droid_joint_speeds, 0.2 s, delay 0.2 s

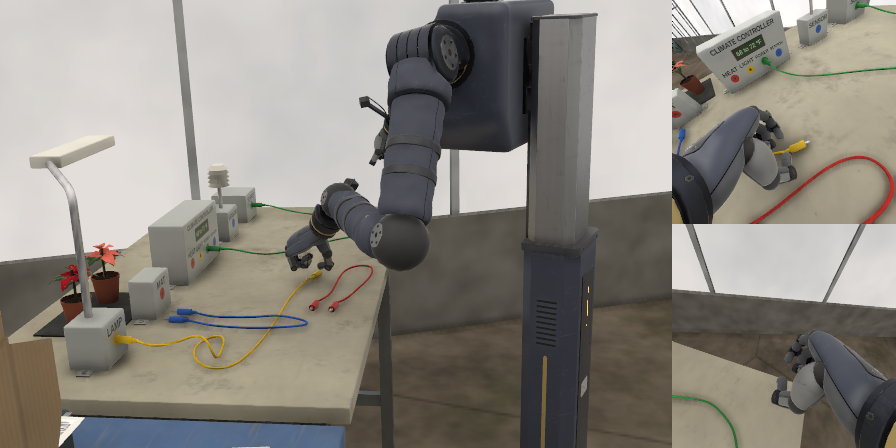R joints 63 71 -90 105 26 -64 134, 552 -439 133, 41 16 -90, 36 -93 0, 13, tips 17 27 106, 17 67 108, 6 43 74, -10 40 66, -21 39 59. L joints -13 35 -30 124 2 -57 62, 378 143 23, 5 -32 -94, -99 -14 0, 13, tips 17 -27 106, 17 -67 108, 6 -43 74, -10 -40 66, -22 -39 60. Torso joints 776. Base. Camera -533 1480 571, 52 -81 -27, -85 -52 -4

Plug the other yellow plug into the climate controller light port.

[0.00, 0.00, 0.00, -0.01, 0.00, 0.01, 0.00, 0.86, 0.000, 0.000, 0.000, 0.000, 0.000, 0.000, 0.000, 0.000, 0.000, 0.000, 0.000, 0.000, 0.000, 0.000, 0.000, 0.00, -0.07, -0.03, -0.14, -0.06, 0.10, -0.01, 0.87, 0.000, 0.000, 0.000, 0.000, 0.000, 0.000, 0.000, 0.000, 0.000, 0.000, 0.000, 0.000, 0.000, 0.000, 0.000, 0.000, 0.000, 0.000, 0.00]
